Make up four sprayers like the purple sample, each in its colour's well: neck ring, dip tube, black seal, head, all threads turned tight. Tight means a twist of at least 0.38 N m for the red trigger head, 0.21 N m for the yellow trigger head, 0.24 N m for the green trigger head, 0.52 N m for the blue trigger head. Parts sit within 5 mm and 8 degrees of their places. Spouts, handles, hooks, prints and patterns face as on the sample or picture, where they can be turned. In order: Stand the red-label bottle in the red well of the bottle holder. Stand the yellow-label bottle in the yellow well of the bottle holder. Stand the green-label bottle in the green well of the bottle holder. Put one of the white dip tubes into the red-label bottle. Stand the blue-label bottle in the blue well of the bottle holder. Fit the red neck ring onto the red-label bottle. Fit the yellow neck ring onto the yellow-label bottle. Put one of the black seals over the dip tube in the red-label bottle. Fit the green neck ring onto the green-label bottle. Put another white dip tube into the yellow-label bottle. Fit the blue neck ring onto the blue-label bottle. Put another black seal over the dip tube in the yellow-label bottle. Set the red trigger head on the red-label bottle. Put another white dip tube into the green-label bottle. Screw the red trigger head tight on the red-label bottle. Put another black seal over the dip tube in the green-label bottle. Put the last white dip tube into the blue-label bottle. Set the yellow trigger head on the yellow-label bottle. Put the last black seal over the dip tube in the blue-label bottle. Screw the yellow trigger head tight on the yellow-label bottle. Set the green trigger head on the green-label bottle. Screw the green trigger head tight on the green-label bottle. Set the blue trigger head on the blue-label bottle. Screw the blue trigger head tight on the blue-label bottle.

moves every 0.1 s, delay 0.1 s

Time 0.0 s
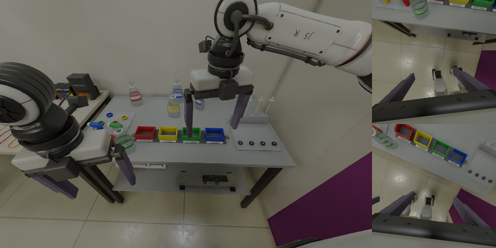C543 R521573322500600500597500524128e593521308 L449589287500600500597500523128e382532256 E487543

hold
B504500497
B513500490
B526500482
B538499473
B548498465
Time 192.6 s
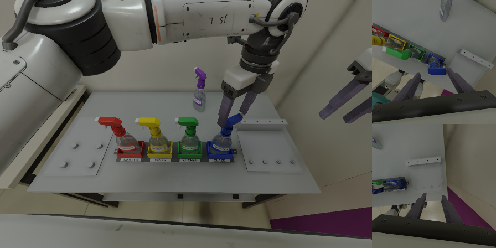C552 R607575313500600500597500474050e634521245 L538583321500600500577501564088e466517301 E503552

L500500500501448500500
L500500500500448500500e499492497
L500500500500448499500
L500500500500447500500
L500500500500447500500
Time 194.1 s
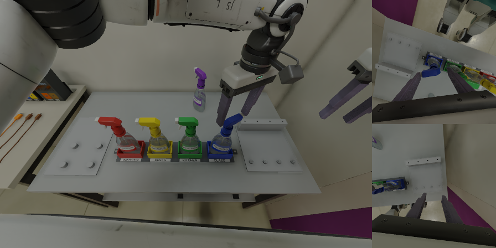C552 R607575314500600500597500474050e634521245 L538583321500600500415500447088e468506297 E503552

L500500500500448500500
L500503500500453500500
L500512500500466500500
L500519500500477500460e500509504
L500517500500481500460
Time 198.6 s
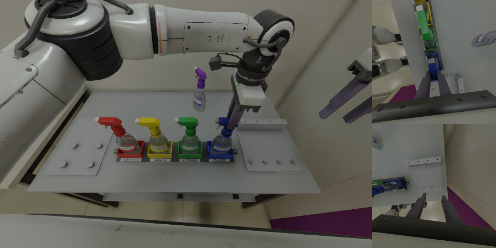C552 R607575313500600500597500474050e634521245 L538591321500600500504500600021e466520302 E503552

L500501500500495500500
hold
L500500501
L500498501
L500492500
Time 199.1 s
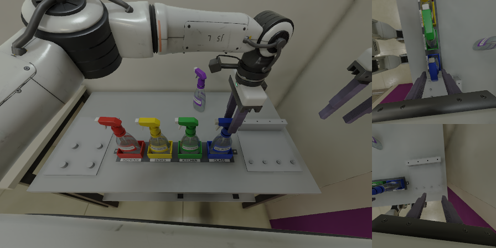C552 R607575313500600500597500474050e634521245 L538592321499600500498500600050e466519302 E503552

L499484499
L496473495
L491464488
L483466477
L477473469
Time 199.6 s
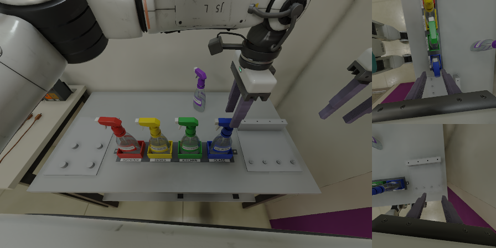C552 R607575313500600500597500474050e634521245 L535578317500600500498500600050e463512301 E503552

L477480470
L481486476
L489492484
L495496492
L498498497
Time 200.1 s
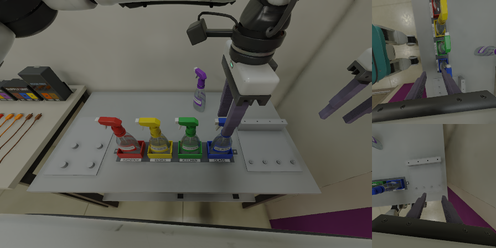C552 R607575314500600500597500474050e635521245 L526570304500600500498500600050e451504301 E503552

hold
hold
hold
hold
hold
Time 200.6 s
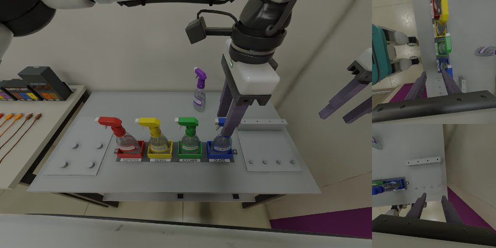C552 R607575313500600500597500474050e634521245 L525570304500600500498500600050e451504300 E503552

hold
hold
hold
hold
hold
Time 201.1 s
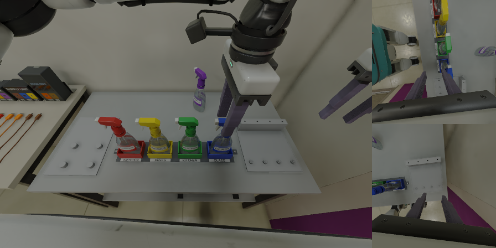C552 R607575313500600500597500474050e634521245 L525570304500600500498500600050e451504300 E503552

done
